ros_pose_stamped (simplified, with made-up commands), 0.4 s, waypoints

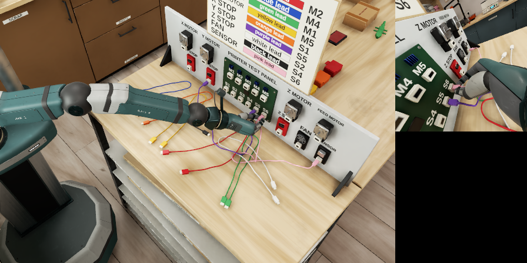R 588 723 79, -3 92 -38, 99 -3 -16, 0, tips 12 39 124, 16 59 126, 6 45 63. Base. Camera 1023 34 1009, -45 42 -78, 69 73 -1
pose: {position: {x: 0.5877, y: 0.7232, z: 0.0792}, orientation: {x: -0.628, y: -0.545, z: -0.349, w: 0.432}}
gripper: {position: 0.0000}
thumb: {thumb_x: 0.0122, thumb_y: 0.0389, thumb_z: 0.1239}
index: {index_x: 0.0157, index_y: 0.0586, index_z: 0.1264}
middle: {middle_x: 0.0064, middle_y: 0.0454, middle_z: 0.0630}
base: {forward: 0.0000, left: 0.0000, turn_left: 0.000}

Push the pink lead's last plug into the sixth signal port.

pose: {position: {x: 0.5878, y: 0.7204, z: 0.0752}, orientation: {x: -0.615, y: -0.563, z: -0.362, w: 0.416}}
gripper: {position: 0.0072}
thumb: {thumb_x: 0.0152, thumb_y: 0.0297, thumb_z: 0.1240}
index: {index_x: 0.0152, index_y: 0.0632, index_z: 0.1251}
middle: {middle_x: 0.0064, middle_y: 0.0444, middle_z: 0.0692}
base: {forward: 0.0000, left: 0.0000, turn_left: 0.002}
